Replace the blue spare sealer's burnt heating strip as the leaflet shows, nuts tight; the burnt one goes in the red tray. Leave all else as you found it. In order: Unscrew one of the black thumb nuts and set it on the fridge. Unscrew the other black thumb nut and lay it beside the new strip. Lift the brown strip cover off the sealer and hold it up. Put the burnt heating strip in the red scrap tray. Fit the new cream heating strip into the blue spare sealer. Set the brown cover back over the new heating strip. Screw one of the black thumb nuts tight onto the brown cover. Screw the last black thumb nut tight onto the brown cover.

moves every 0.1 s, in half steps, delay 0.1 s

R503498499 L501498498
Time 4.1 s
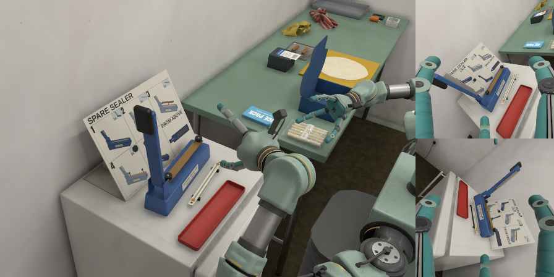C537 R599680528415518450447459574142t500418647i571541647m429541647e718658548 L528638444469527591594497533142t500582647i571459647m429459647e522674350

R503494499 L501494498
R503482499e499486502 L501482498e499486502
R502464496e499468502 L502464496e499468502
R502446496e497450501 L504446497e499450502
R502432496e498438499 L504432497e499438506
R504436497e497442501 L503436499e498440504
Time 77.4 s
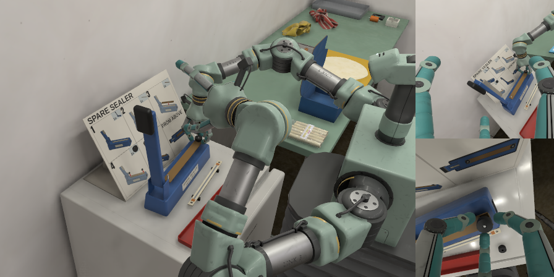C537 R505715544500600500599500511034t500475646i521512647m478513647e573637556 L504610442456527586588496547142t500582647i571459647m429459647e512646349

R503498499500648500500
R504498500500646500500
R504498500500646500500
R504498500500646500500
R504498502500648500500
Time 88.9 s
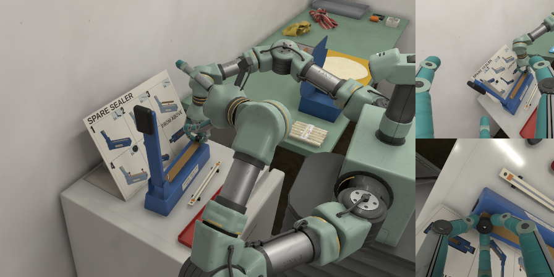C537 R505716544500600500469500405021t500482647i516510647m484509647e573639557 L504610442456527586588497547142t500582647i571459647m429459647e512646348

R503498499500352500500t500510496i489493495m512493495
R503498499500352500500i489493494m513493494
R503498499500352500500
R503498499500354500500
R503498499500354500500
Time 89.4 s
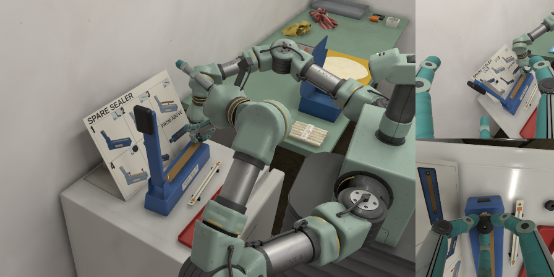C537 R505716544500600500561500421021t500482647i516509646m484509647e573638556 L504610442456527586588497547142t500582647i571459647m429459647e512646348

R503498499500354500500
R504498500500352500500
R504498500500352500500
R504498500500352500500
R504498500500352500500
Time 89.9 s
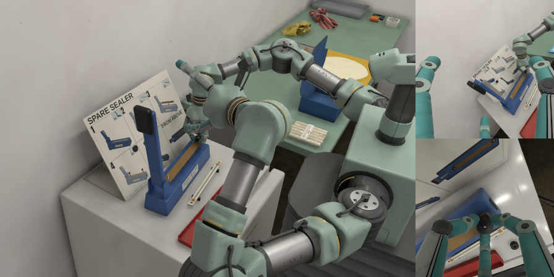C537 R505715544500600500599500515021t500482647i516509646m484510647e573637556 L504610442456527586588497547142t500582647i571459647m429459647e512646348

R504498500500352500500
R503498499500354500500
R503498499500354500500
R502498501500354500500
R504498502500352500500
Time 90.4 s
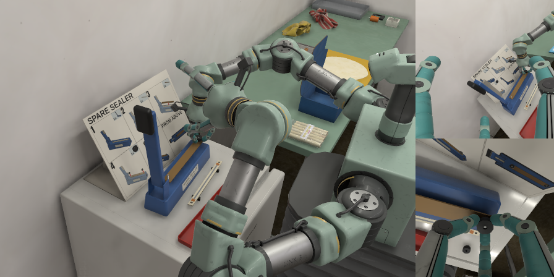C537 R505715544500600500543500590021t500482647i516510646m484510647e573637556 L504610442456527586588497547142t500582647i571459647m429459647e512646348

R504498502500352500500
R504498502500352500500
R502498501500352500500
R502498501500352500500
R503498499500354500500
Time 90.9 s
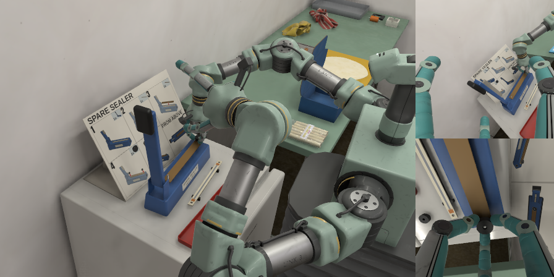C537 R505715544500600500449500586021t500482647i516509646m484509647e572637556 L504610442456527586588497547142t500582647i571459647m429459647e512646348

R503498499500360500500
R503500499500396500500
hold
Ri491493495m511493494
Ri490493495m512493494
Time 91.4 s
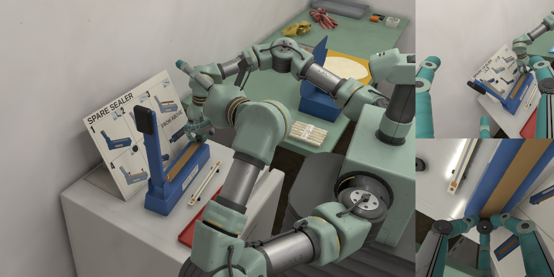C537 R505715544500600500408500539021t500482647i516509646m484509647e572636556 L504610442456527586588497547142t500582647i571459647m429459647e512646349

hold
Rm513493494
Rt500508497i492494497m510495496
R504498502t500503499i497498499m503498499
Rt500499500i501500500m499500500
Rt500498500i502501500m498501500
Rt500497500i503502500m497502500
Rt500496500i504502500m497502500
Rt500495500i504502500m496503500
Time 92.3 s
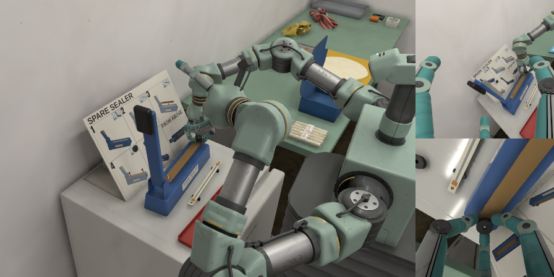C537 R505715544500600500407500538026t500479647i518511647m481510647e572637556 L504611442456527586588496547142t500582647i571459647m429459647e512646348

R503496499t500496499m497502499
Rt500498499m499501499
R503496499
hold
R504496500
R504494500500506500500
R504494502500542500500
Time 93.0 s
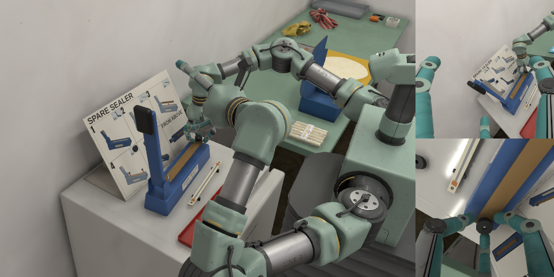C537 R505715544500600500407500538035t500474646i522513647m478513647e572636556 L504610442456527586588497547142t500582647i571459647m429459647e512646348

R502494501500584500500
R502496501499620502500
R503498499499638502500e496500495
R504498500500644500500
R504498500500646500500
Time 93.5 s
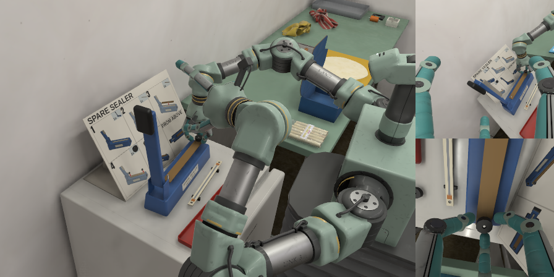C537 R505715544500600500446500584035t500474646i522513647m478513647e572636556 L504611442456527586588496547142t500582647i571459647m429459647e512646348

R504498500500646500500
R504498500500648500500
R504498502500648500500
R504498502500648500500
R504498502500646500500
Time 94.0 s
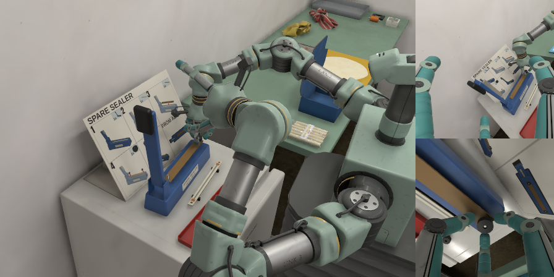C537 R505715544500600500530500595035t500474646i522513647m478513647e572636555 L504610442456527586588496547142t500582647i571459647m429459647e512646348

R504498500502646501500
R503496499502646501500
R503496499502648501500
R503496499499648502500
R503498499499648502500
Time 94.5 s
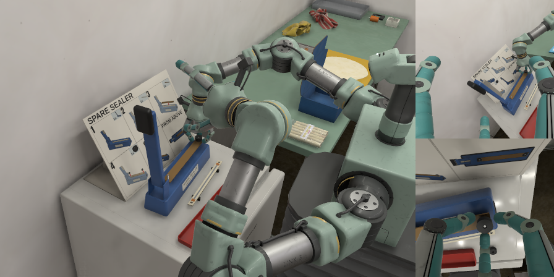C537 R505715544500600501598500520035t500474646i522513647m478513647e572636556 L504610442456527586588497547142t500582647i571459647m429459647e512646349

R504498500499646502500
R504498502500646500500
R504498502500646500500
R504498502500648500500
R503498499500648500500
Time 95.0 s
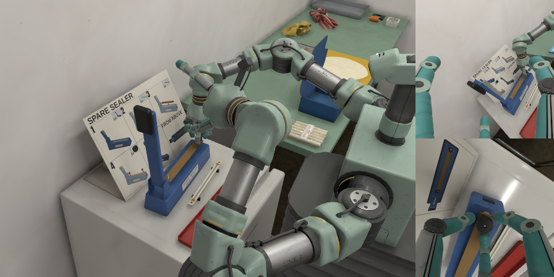C537 R505715544500600500572500430035t500474646i522513647m478513647e573637556 L504610442456527586588497547142t500582647i571459647m429459647e512646349

R503498499500648500500
R503496499500646500500
R504498500500646500500e496502495
R504498500500646500500
R504498500499648502500
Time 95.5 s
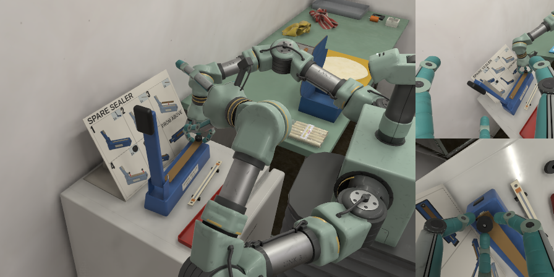C537 R505715544500600500492500400035t500474646i522513647m478513647e573638556 L504610442456527586588497547142t500582647i571459647m429459647e512646349

R503498499499648502500
R502498501499640502500
R504498502500604500500
hold
R504496500500526500500
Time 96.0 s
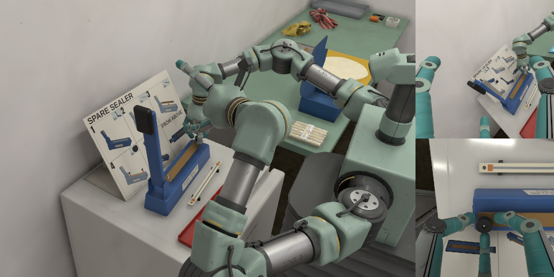C537 R505715544500600500413500451035t500474646i522513647m478513647e573638557 L504610442456527586588497547142t500582647i571459647m429459647e512646348

hold
hold
hold
R504500502t500504500i496498500m503498500
R504502502t500505500i495497500m504497500
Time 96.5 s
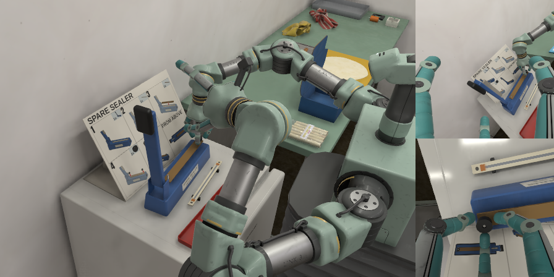C537 R505715544500600500410500457034t500474646i522513647m478513647e573638557 L504610442456527586588497547142t500582647i571459647m429459647e512646348

R504504502
Rt500505500i495497500m504498500
Rt500505500i495497500m504498500
R503498499500494500500t500501500i499499499m501500500
R503498499500458500500t500503498i495497497m505497498
R503500499500414500500t500506496i490494494m509495495
